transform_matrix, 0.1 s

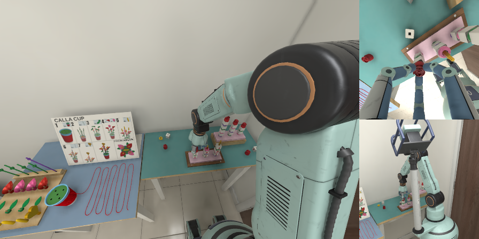R 390 60 927, 1 0 -100, -90 -44 -1, 19, tips 0 -16 146, 15 9 146, -16 9 146. Base. Camera 52 199 1523, 69 -9 -72, -13 -99 0
matrix: 0.437 -0.900 0.007 0.390 -0.900 -0.437 0.001 0.060 0.002 -0.007 -1.000 0.927; gripper: 0.019; thumb: 0.000 -0.016 0.146; index: 0.015 0.009 0.146; middle: -0.016 0.009 0.146
base: 0.000 0.000 0.000

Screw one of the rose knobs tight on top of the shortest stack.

matrix: 0.613 -0.790 -0.003 0.388 -0.790 -0.613 -0.001 0.061 -0.001 0.003 -1.000 0.925; gripper: 0.017; thumb: 0.000 -0.017 0.146
